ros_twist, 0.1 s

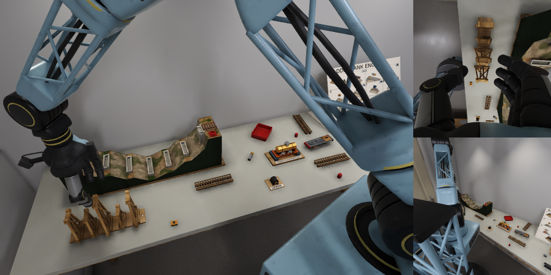R 619 459 212, 0 0 -100, 95 -31 -1, 62, tips 0 -44 176, 30 41 178, 0 41 178, -30 41 178. Camera 81 401 731, 64 -42 -65, -57 -82 -4

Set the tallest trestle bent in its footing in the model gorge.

twist: {linear: {x: 0.007, y: 0.005, z: -0.031}, angular: {x: 0.00, y: 0.00, z: 0.00}}
gripper: {position: 0.063}
thumb: {thumb_x: 0.000, thumb_y: 0.000, thumb_z: 0.000}
index: {index_x: 0.000, index_y: 0.000, index_z: 0.000}
middle: {middle_x: 0.000, middle_y: 0.000, middle_z: 0.000}
ring: {ring_x: 0.000, ring_y: 0.000, ring_z: 0.000}
